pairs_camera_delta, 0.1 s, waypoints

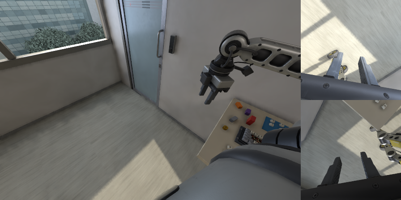R 235 -12 433, 0 71 71, 8 71 -70, 44. L -575 166 284, 0 71 71, 22 -69 69, 36. Base. Head -25 45. Camera 557, 0 -71 -71

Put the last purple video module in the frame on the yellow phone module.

R: position x=+1 y=+0 z=+0 rotation rx=-0.1 ry=-0.2 rz=+0.0 | L: position x=+0 y=+0 z=+0 rotation rx=+0.3 ry=+0.1 rz=+0.5 | base forward=+14 left=-2 turn_left=-8.3 | head pan=+0.1 tilt=+0.0
